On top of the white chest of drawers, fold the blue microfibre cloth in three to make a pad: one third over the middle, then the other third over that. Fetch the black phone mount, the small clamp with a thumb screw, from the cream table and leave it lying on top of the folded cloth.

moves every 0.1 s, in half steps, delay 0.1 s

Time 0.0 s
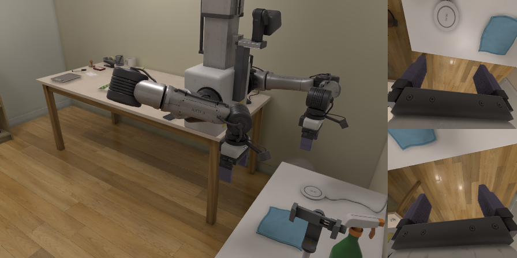C527 R538634439500600500447500415094e459569448 L616637494500600500447500415094e653604566

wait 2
R500504496e496510496
R497512492502502498500e491526491
R497520488504504498500e489544483
R499528484504504498500e488560475
R503538482504504496500e488576471
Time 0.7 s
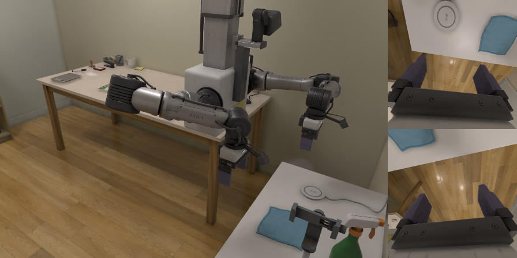C527 R538636437501600502445502416094e458573446 L616637494500600500447500415094e653604566

R509546483504504496500e495588466
R517552485504502498500e505598461
R527556488504500500500e519604458
R538558493504498500500e533608457
R548558498502496500500e547606456
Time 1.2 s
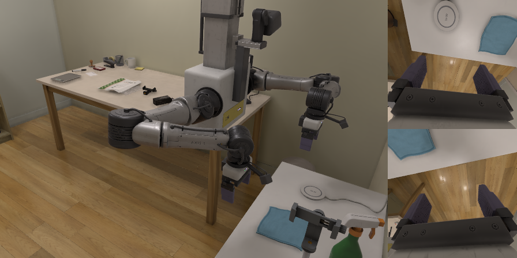C527 R543651433504600506444507418094e460602435 L616637494500600500447500415094e653604566

R558552503500492502500e557598461
R563548509498490502500e569586462
R563540513496490502500e572572470
R563530513494490502500e570558474
R557522514494492502500e569548481
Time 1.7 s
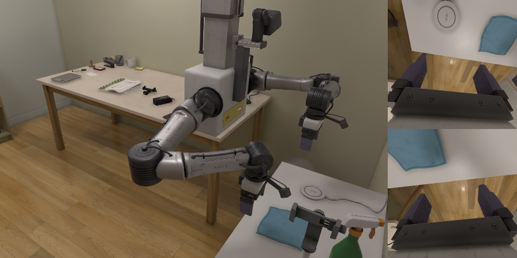C527 R558662436501600504451504413094e477623426 L616637494500600500447500415094e653604566

R549516512492492503500e559536485
R537510511494494500500e545524490
R523506508496496500500e528512494
R510502503498498500500
hold
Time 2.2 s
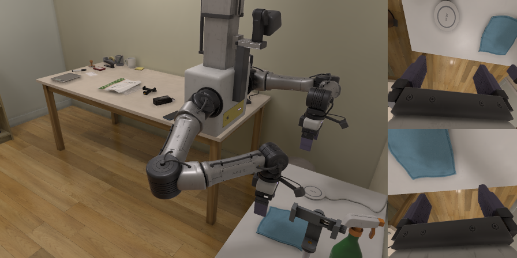C527 R567664438500600500455500411094e487628424 L616637494500600500447500415094e653604566

hold
R500504500500500500460 L502500504
R510516493500500500460 L510500519
R519532488502500500460 L519500539
R527542486 L528500554
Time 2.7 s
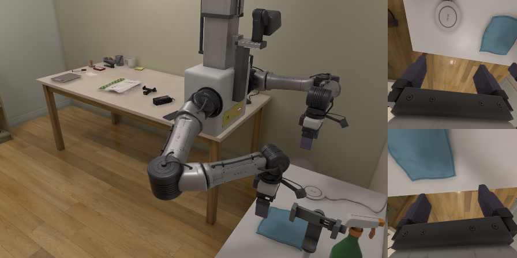C527 R568666437500600500455500411092e488629424 L617637496500600500447500415094e654604567

R531546484500500500460 L531500562
R531546482500502500460 L531500566
R531546482500500498460 L531500566
R529546482500500498468 L531500564
R529548482 L531500564
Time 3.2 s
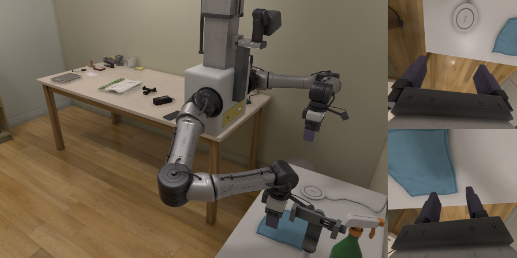C527 R576679432501600501455501411042e495636424 L626637514500600500447500416094e662606586

R529548482 L533500566
R525550486502500500500 L533500566
R517552491 L531500564e512498571
R508550493 L531500564
R504542498 L531500564
